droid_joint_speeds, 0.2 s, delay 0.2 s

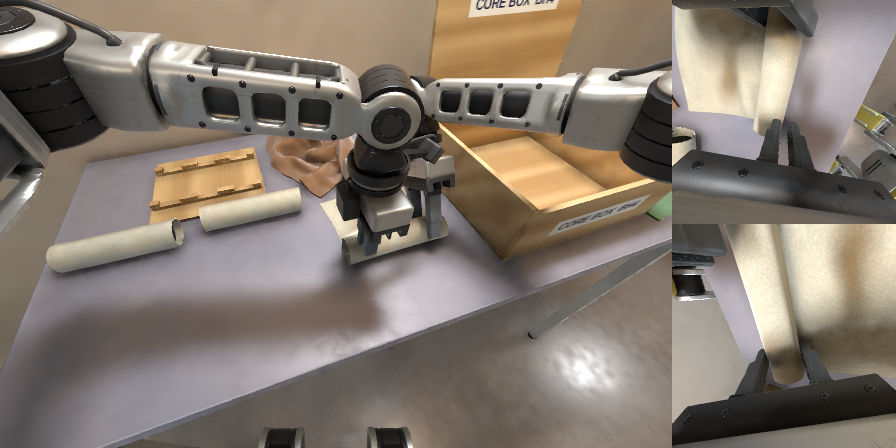R joints 91 21 -107 68 113 -104 -61, 435 -156 28, -52 -16 -84, 80 25 -54, 43. L joints 96 7 -98 96 95 -83 16, 375 -48 62, 0 0 -100, -95 -30 0, 12. Torso joints 376. Base. Head 0 49. Camera 118 0 396, 66 0 -75, 0 -100 0

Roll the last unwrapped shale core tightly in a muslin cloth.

[0.00, 0.00, 0.00, -0.01, 0.00, 0.00, -0.01, 0.65, -0.03, 0.00, -0.02, -0.01, -0.03, 0.02, 0.00, 0.89, 0.000, 0.000, 0.000, 0.00, 0.00, 0.00]
